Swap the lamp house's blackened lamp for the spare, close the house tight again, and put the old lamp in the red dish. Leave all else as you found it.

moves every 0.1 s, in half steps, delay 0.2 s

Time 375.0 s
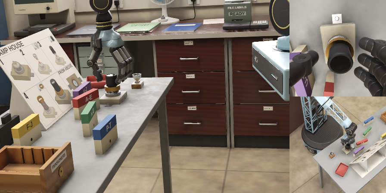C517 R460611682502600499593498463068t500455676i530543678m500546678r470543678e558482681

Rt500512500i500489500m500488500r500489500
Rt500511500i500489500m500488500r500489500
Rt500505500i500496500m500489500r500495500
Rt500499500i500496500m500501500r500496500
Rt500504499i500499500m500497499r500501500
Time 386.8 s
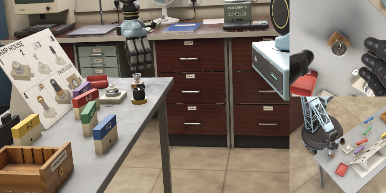C517 R483610721501600499532499405083t500446676i530552678m500553678r470552678e574478684

hold
hold
R499516497t500502500i500498500m500498500r500498500
R500532496t500505500i500495500m500495500r500495500
R499540497t500508500i500491500m500492500r500491500
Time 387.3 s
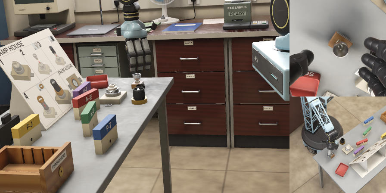C517 R483611721500600500529500404083t500446676i530552678m500553678r470552678e573478684

R499534497t500511500i500489500m500490500r500489500
R501526498t500512500i500489500m500489500r500489500
R500518500t500512500i500489500m500488500r500489500
R500508500t500512500i500488500m500488500r500488500
Rt500512500i500488500m500488500r500488500
